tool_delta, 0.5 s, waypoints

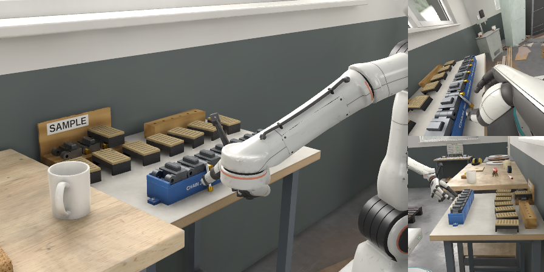R 47 488 1154, -52 57 64, 79 3 61, 31, tips 21 30 177, 22 103 178, 9 62 105, -14 57 94, -30 56 85. Base. Camera 538, 1 32 95, 100 -2 0

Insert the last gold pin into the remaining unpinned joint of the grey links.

R488502518500500500501t500499500i500500500m500500500r500500500l500500500
